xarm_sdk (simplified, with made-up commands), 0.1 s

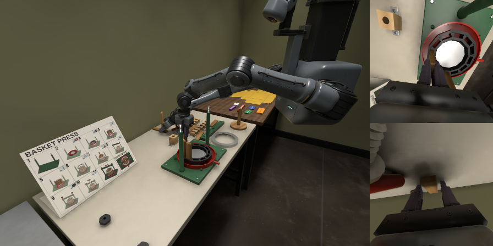R 786 -310 19, 64 -31 -70, 44 90 0, 46. L 594 -10 144, -1 0 -100, -86 50 0, 11. Base. Camera 516 904 664, 7 -90 -44, -100 -7 -2
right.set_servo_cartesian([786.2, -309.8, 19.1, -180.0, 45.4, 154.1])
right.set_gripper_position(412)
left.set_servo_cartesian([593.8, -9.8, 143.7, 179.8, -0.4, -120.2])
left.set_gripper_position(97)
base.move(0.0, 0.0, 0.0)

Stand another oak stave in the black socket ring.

right.set_servo_cartesian([786.2, -309.4, 19.3, -180.0, 45.4, 154.0])
right.set_gripper_position(50)
left.set_servo_cartesian([593.8, -9.9, 142.4, 180.0, -0.3, -120.2])
left.set_gripper_position(0)
base.move(0.0, -0.1, 0.0)
